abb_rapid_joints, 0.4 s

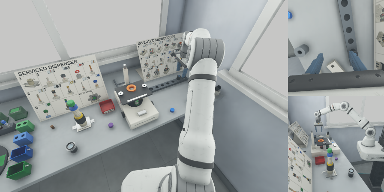R joints 17 45 65 1 70 -118, 701 -188 999, -1 1 -100, 98 19 -1, 66. Torso joints 493. Base. Camera 4 141 1525, 69 -8 -72, -11 -99 0
MoveAbsJ [16.5,45.3,65.3,0.6,70.2,-118.0], vmax, fine, tool0;
g_MoveTo 65.8;
Set_torso [492.7];
Set_base [0.0,0.0,0.0];

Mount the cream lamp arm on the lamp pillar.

MoveAbsJ [24.4,56.6,53.2,0.4,70.7,-149.4], vmax, fine, tool0;
Set_base [-0.1,0.0,0.0];
